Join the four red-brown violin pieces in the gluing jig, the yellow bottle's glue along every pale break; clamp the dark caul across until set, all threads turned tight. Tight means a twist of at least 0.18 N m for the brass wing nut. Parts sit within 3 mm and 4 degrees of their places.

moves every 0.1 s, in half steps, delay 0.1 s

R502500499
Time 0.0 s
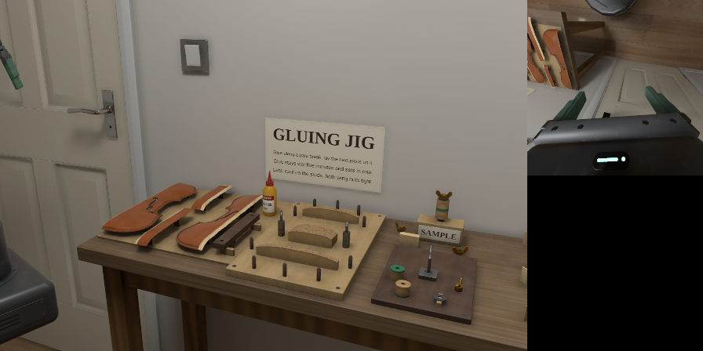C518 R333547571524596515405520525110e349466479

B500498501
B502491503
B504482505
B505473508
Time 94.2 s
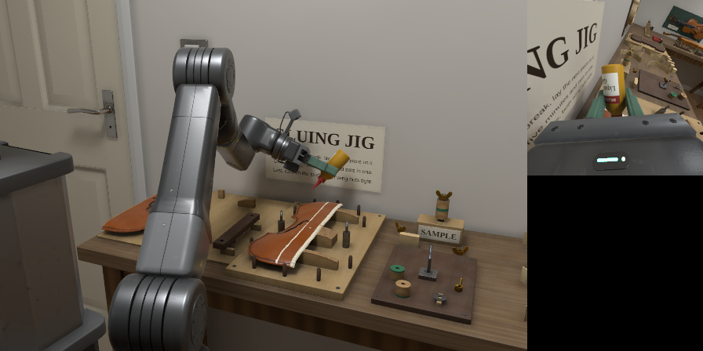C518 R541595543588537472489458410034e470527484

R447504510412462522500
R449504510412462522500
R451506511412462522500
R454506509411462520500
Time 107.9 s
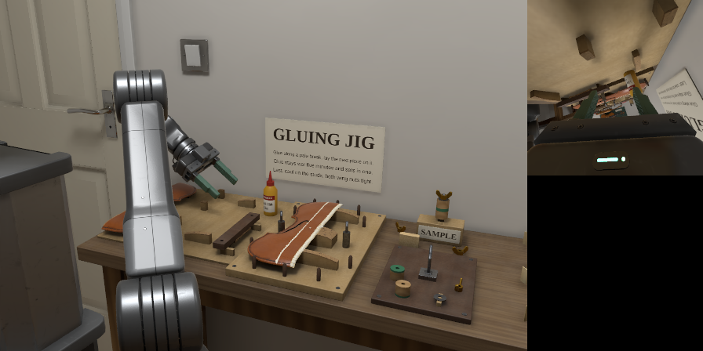C518 R472608556567563462564475572064e439537493

R420494510551560538500
R421494512551560538500
R423494513551562538500
R425496514551562538500
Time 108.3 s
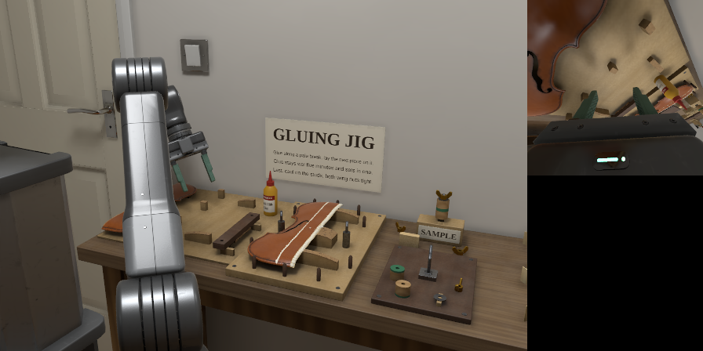C518 R453607559525593473596480521064e441527484

R428498517552560536500
R432502520552558536500
R441506518548554535500
R454512516541548531500
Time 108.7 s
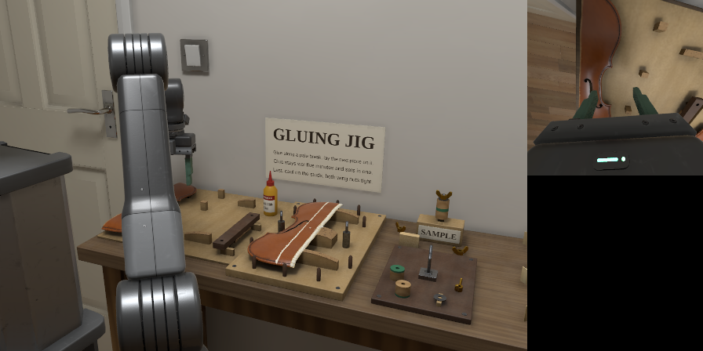C518 R437607563494600506597507475064e443517471

R467522513533538522500
R478530510525526516500
R486528506514514508500
R493522502
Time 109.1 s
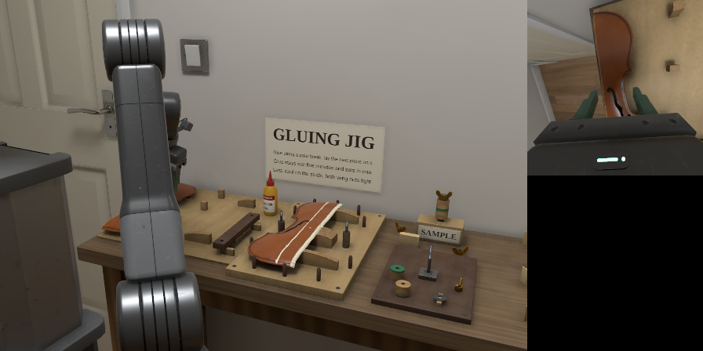C518 R430612566484594529585528455064e443514467

R498512499500500500500
hold
hold
hold
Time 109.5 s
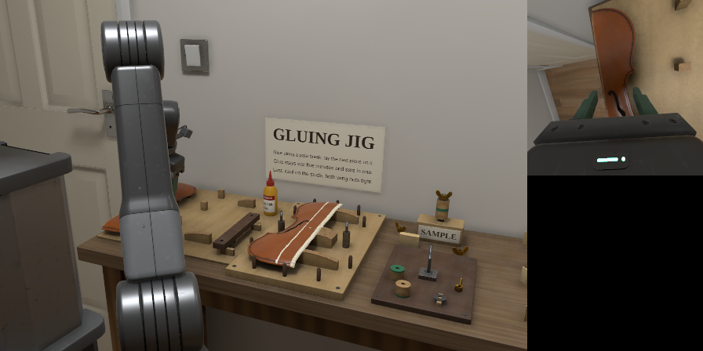C518 R429614567484594530585529455064e443515468

hold
hold
hold
R503498497
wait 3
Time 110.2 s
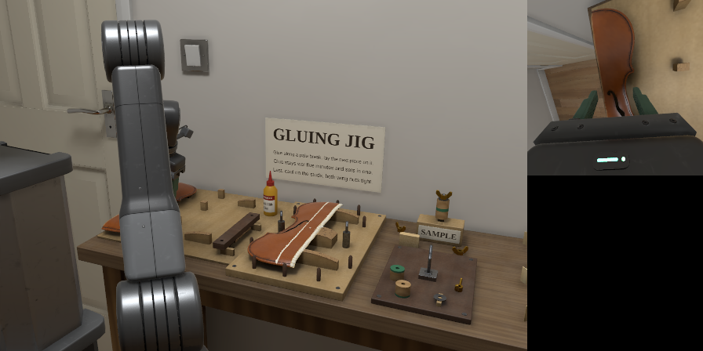C518 R430614567484594530585529455064e443515467

R496508501
R493518502502500501500
R493524504
R493522502
R494518500
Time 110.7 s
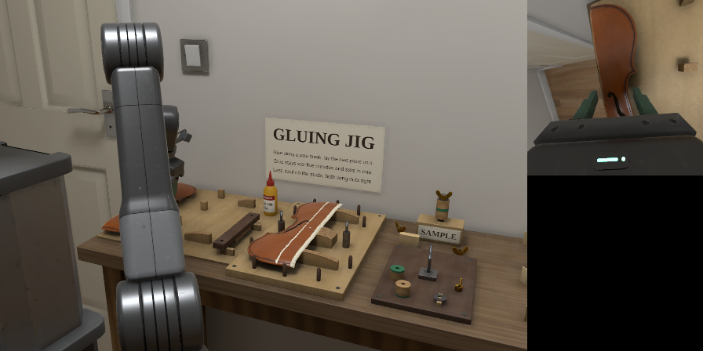C518 R429618567484594531585529455064e442516469

R496512499
R500506500
R501500498
hold
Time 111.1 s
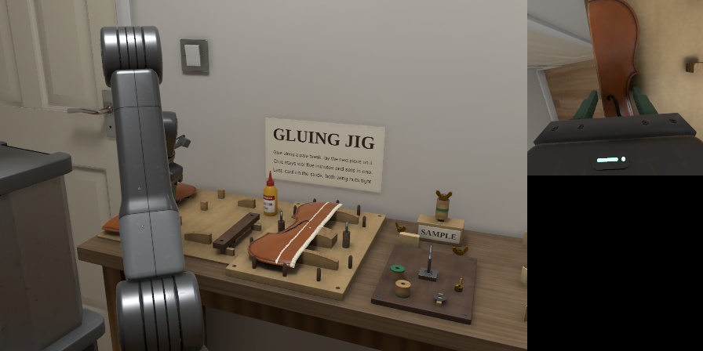C518 R428621568484594531585529455064e441517471

R501498498500500500478
R501498498
hold
hold
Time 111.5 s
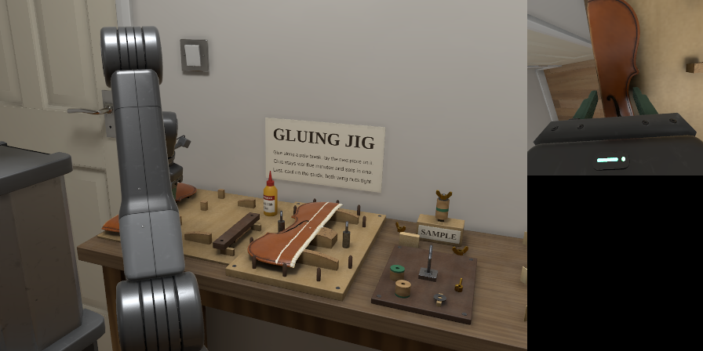C518 R428621568484594530585529455054e441517471

hold
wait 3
R501478498
R503456497
R511434491
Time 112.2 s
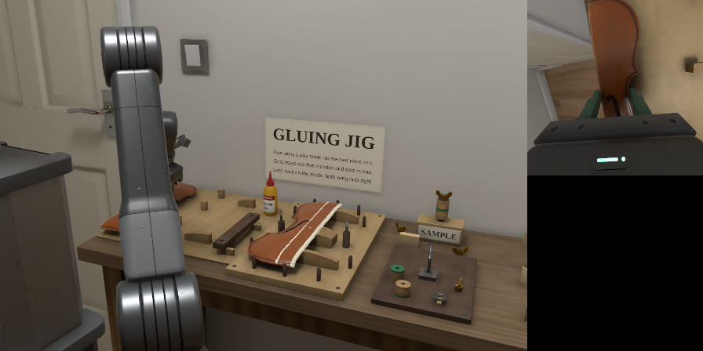C518 R428620568484594530585529455052e441517470

R523426484
R550424473501500502500
R576430460
R594442450
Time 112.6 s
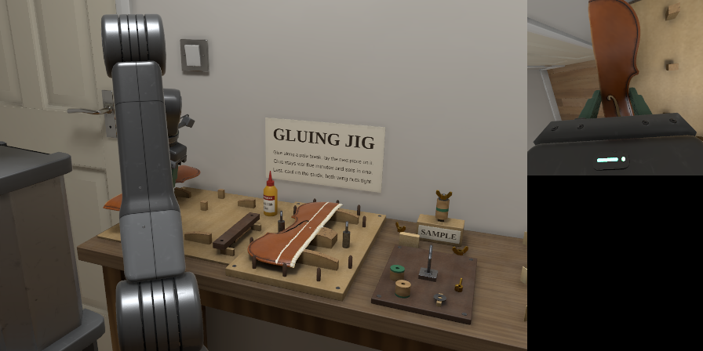C518 R433605565483594531584530455052e445511462

R599456448499500502500
R601468446
R604472445
R604478443502500501500
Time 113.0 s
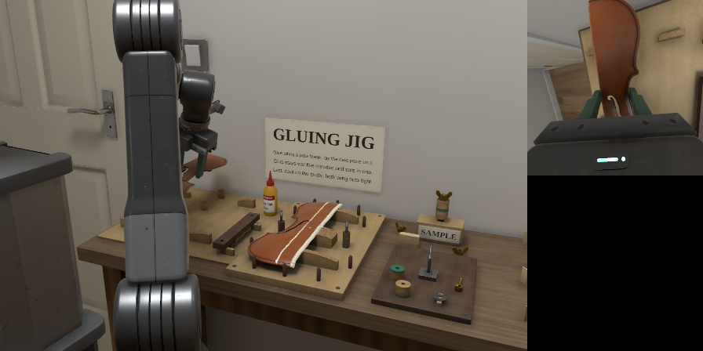C518 R456595553482593531584532456052e456504448

R607482442
R606486444499500502500
R606490445499500502500
R606494445
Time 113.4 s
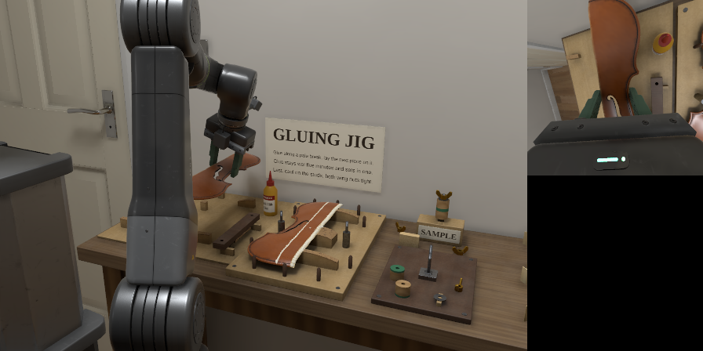C518 R476591542480593532584533456052e461502441

R604498443
R606500444500500500500
R606504444499500502500
R606508444
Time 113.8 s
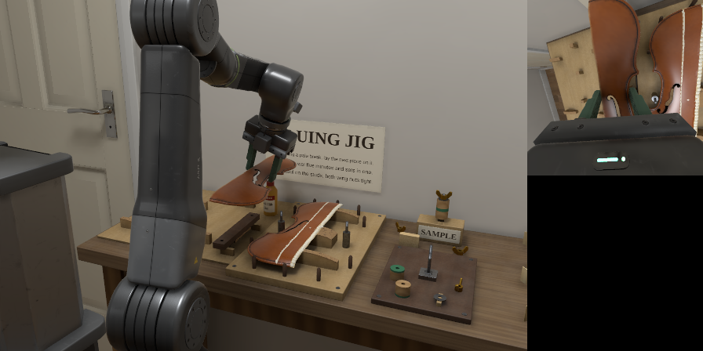C518 R499591530480592532583534456052e467502437

R604512445500502500500
R601520446502502501500
R599526448
R584536454499500502500
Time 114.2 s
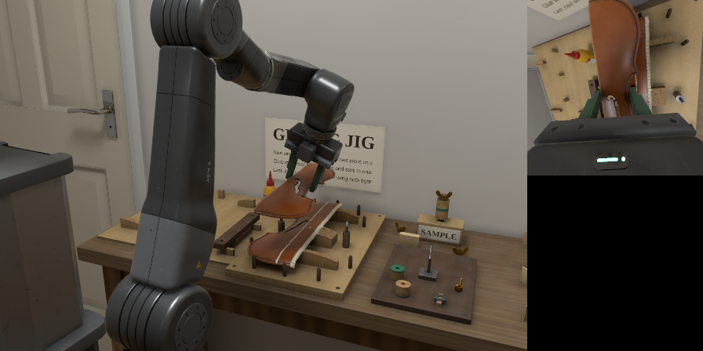C518 R521594518478592533583535456052e474503437

R565546465
R537554482
R512554493
R499542498
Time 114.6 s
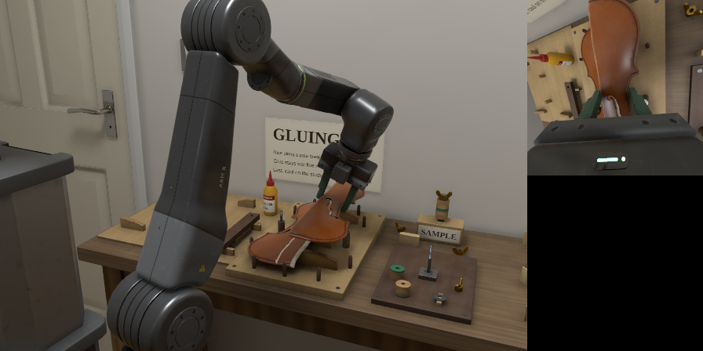C518 R536603511477591533582536456052e484506441

R496526499
R498512499
R498504499
hold
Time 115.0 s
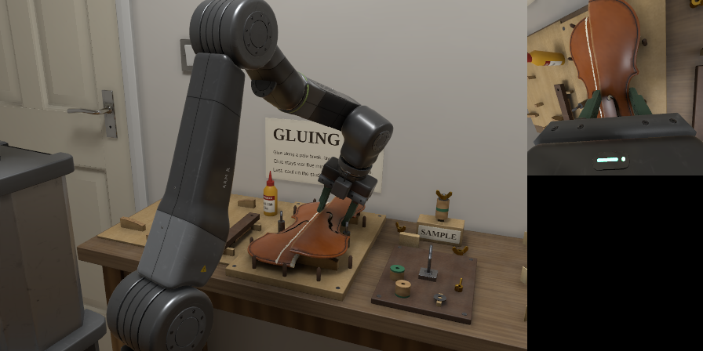C518 R536610511478592533582536456052e486507443

hold
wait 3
R496498499
hold
R498498499
